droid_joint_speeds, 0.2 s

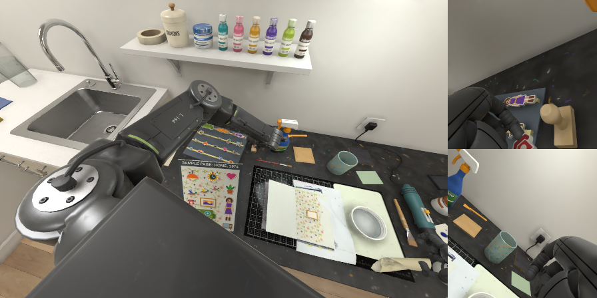R joints -50 52 42 130 70 -40 -9, 378 -380 234, 28 9 -96, 91 28 30, 22, tips 14 15 90, 14 63 92, 6 37 62, -8 34 55, -18 33 50. L joints 82 16 -122 76 55 -75 129, 577 140 92, 1 0 -100, -62 -79 0, 7, tips 15 -25 90, 15 -51 91, 5 -38 53, -9 -36 47, -18 -35 43. Torso joints 795. Base. Head 31 54. Camera 115 36 695, 49 30 -81, 52 -85 0

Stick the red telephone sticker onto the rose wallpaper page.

[-0.03, -0.03, 0.04, 0.01, 0.03, 0.00, -0.04, 0.72, 0.000, 0.000, 0.000, 0.000, 0.000, 0.000, 0.000, 0.000, 0.000, 0.000, 0.000, 0.000, 0.000, 0.000, 0.000, 0.01, 0.01, 0.00, 0.05, -0.01, -0.02, 0.03, 1.00, 0.000, 0.000, 0.000, 0.000, 0.000, 0.000, 0.000, 0.000, 0.000, 0.000, 0.000, 0.000, 0.000, 0.000, 0.000, 0.000, -0.019, 0.000, -0.08, 0.00, 0.00]
